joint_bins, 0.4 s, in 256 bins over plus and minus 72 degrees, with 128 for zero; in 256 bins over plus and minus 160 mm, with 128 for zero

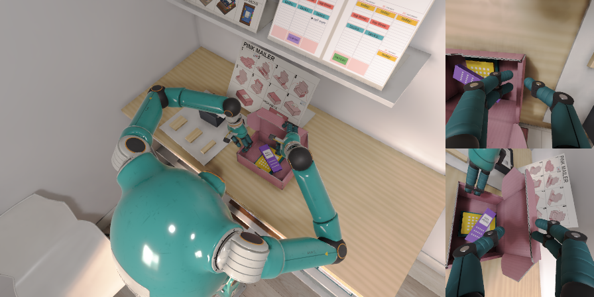R joints 52 39 -20 127 53 -80 48, 493 -45 244, 53 60 -60, 73 3 68, 48, tips 0 -34 146, 12 33 146, -12 28 146. L joints 74 54 -59 110 80 -85 -18, 436 117 87, 1 -15 -99, -4 99 -15, 17, tips 0 16 145, 12 -19 147, -12 -18 146. Torso joints 460. Base. Camera -91 -382 1190, 35 42 -84, 66 -74 -9

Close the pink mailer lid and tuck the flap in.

130 139 147 91 179 116 102 100 128 128 128 128 128 128 128 129 128 111 153 150 128 154 144 139 100 128 135 128 128 122 128 128 122 128 128 128 128 128
